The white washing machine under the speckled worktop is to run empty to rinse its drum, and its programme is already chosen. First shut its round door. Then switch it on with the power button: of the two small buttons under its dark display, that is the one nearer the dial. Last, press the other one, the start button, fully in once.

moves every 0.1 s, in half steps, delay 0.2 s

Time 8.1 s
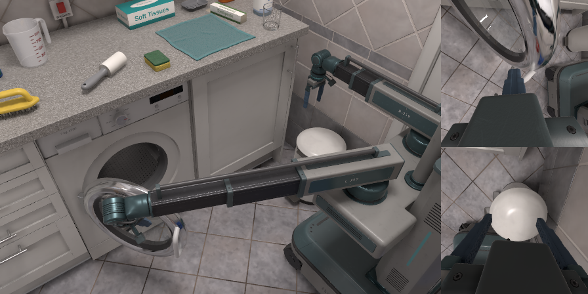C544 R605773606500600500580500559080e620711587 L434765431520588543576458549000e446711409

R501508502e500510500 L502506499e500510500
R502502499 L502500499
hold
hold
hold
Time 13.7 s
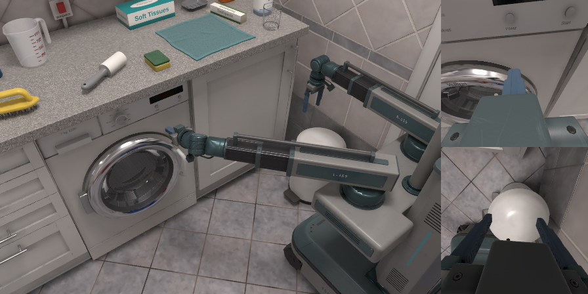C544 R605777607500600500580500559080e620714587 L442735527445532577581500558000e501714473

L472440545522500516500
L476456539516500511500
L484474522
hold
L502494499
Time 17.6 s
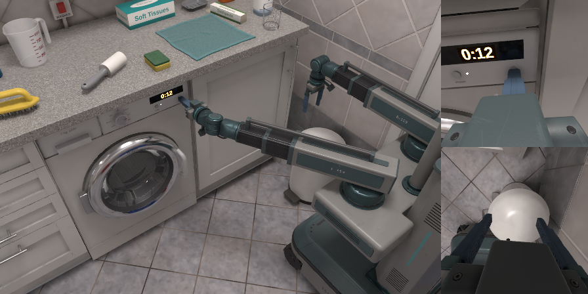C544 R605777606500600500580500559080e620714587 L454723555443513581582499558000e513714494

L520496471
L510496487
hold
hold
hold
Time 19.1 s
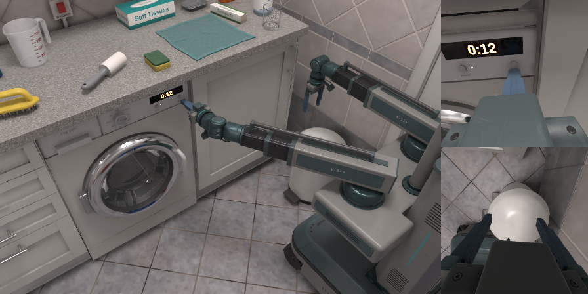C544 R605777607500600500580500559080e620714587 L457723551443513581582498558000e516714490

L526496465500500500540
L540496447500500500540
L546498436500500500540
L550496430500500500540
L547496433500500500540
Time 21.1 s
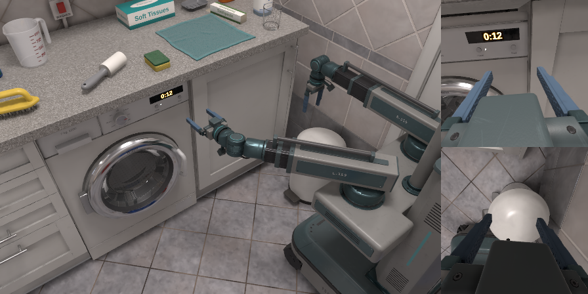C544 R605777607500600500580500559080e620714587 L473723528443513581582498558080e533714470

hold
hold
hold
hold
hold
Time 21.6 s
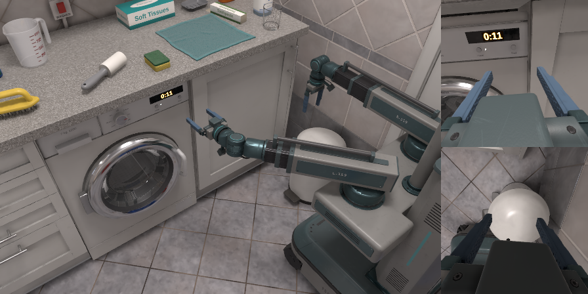C544 R605777607500600500580500559080e620714587 L473723528443513581582498558080e533714470

hold
hold
hold
hold
hold
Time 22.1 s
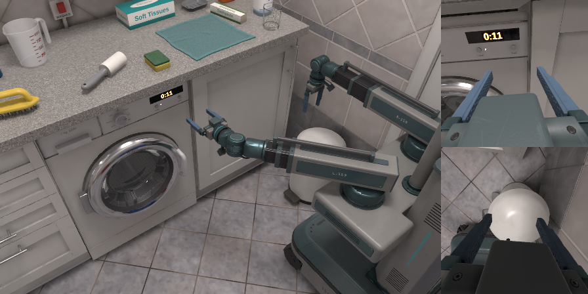C544 R605777607500600500580500559080e620714587 L473723528443513581582498558080e533714470

hold
hold
hold
hold
hold
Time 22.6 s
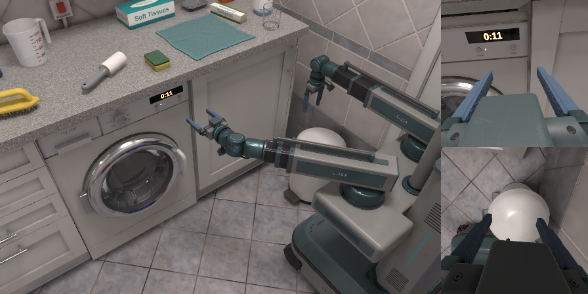C544 R605777607500600500580500559080e620714587 L473723528443513581582498558080e533714470

hold
hold
hold
hold
hold
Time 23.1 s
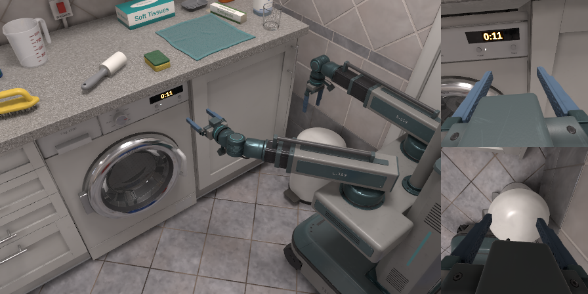C544 R605777607500600500580500559080e620714587 L473723528443513581582498558080e533714470

hold
hold
hold
hold
hold
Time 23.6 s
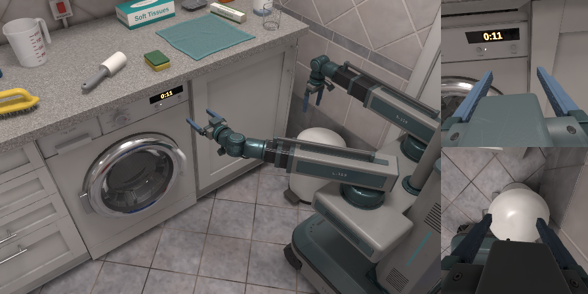C544 R605777607500600500580500559080e620714587 L473723528443513581582498558080e533714470

hold
hold
hold
hold
hold
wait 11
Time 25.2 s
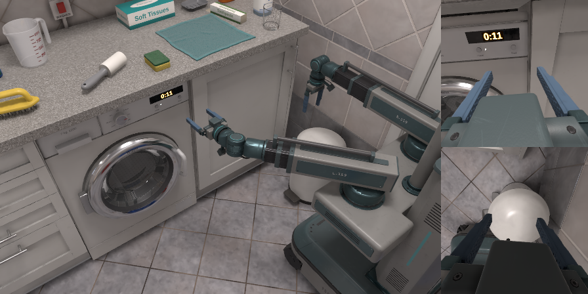C544 R605777607500600500580500559080e620714587 L473723528443513581582498558080e533714470

done
